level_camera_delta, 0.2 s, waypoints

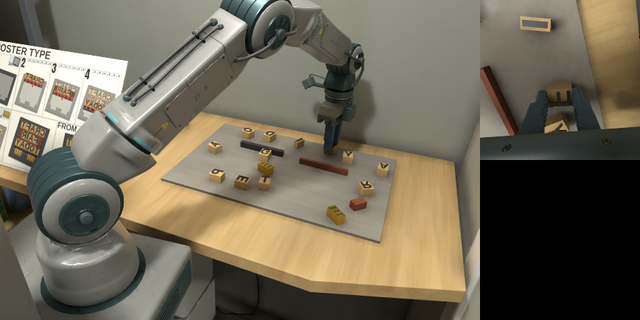R 246 462 877, 1 100 -1, 59 0 80, 29. Base. Camera 503, 1 51 86, 100 -2 0

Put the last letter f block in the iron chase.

R493465502500500500496 B500500500
